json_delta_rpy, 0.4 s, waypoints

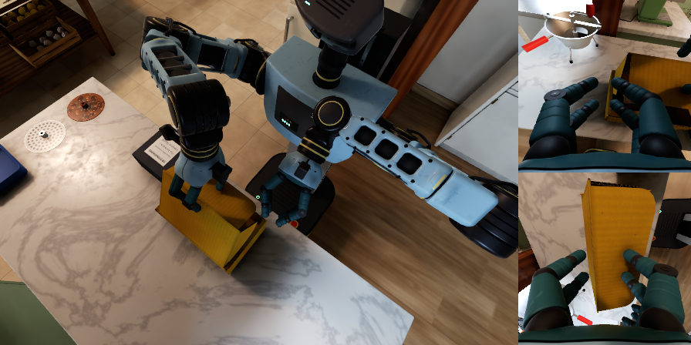R 462 -37 1116, 21 0 -98, -98 -1 -21, 49, tips 19 -32 131, 19 33 132, -19 33 131, -19 -32 131. L 400 106 1096, 83 6 -55, 12 -99 8, 16, tips 18 16 131, 19 -16 131, -19 -16 131, -19 16 131. Base. Camera 553 165 1616, -35 -25 -90, -62 78 3

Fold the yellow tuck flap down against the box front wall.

{"right": {"position": {"x": 0.9, "y": -0.2, "z": -0.4}, "rotation": {"roll": 0.0, "pitch": -0.6, "yaw": -0.3}, "thumb": {"thumb_x": 0.0, "thumb_y": -0.3, "thumb_z": -0.1}, "index": {"index_x": 0.0, "index_y": -1.1, "index_z": -1.1}, "middle": {"middle_x": 0.0, "middle_y": -1.0, "middle_z": -0.1}, "ring": {"ring_x": 0.0, "ring_y": -0.3, "ring_z": -0.3}}, "left": {"position": {"x": 95.6, "y": 51.6, "z": 30.7}, "rotation": {"roll": -8.9, "pitch": 6.9, "yaw": -12.2}, "index": {"index_x": 0.0, "index_y": 0.4, "index_z": -0.4}, "middle": {"middle_x": 0.0, "middle_y": -0.6, "middle_z": -0.1}, "ring": {"ring_x": 0.0, "ring_y": -0.8, "ring_z": -0.5}}, "base": {"forward": 0.3, "left": -0.4, "turn_left": 0.0}}
